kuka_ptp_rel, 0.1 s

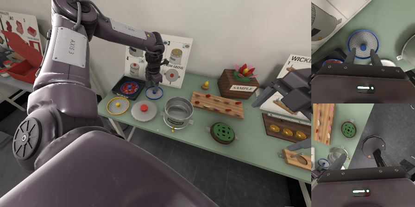R joints 158 19 -129 110 -58 55 -145, 413 -82 317, -1 0 -100, -64 -77 0, 110. L joints -59 131 31 86 -57 22 104, 516 404 54, 0 0 -100, -33 -95 0, 44. Torso joints 728. Camera 112 50 582, 47 40 -79, 64 -77 0

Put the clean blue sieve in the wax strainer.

L: PTP_REL {A1 -0.81, A2 0.08, A3 0.04, A4 -0.26, A5 0.64, A6 -0.27, A7 0.13}
